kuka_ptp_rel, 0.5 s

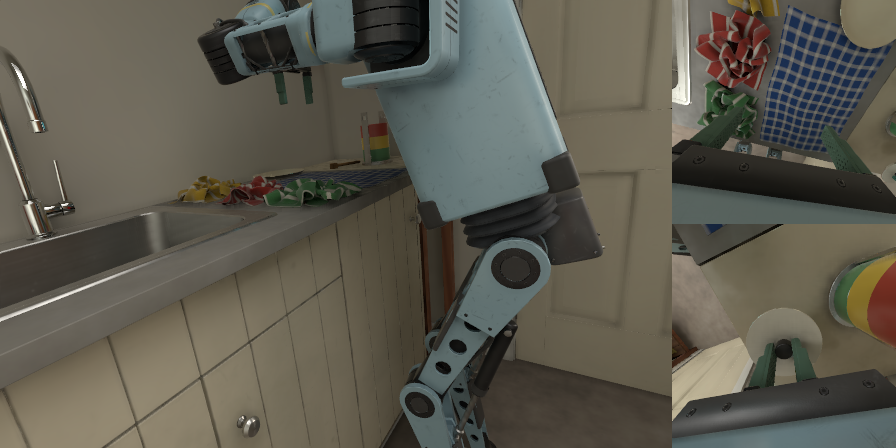R joints -40 69 71 130 89 -105 -58, 253 -497 1016, -1 1 -100, 98 -20 -1, 23. L joints 111 -1 -65 83 89 -115 85, 429 -56 1149, 0 0 -100, 0 -100 0, 110. Torso joints 465. Base. Camera -163 771 1064, 51 -82 -26, -86 -50 -12

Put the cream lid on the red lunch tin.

R: PTP_REL {A1 5.55, A2 9.66, A3 5.20, A4 -4.41, A5 9.35, A6 -7.26, A7 6.26}
R: GRIP(12.7)
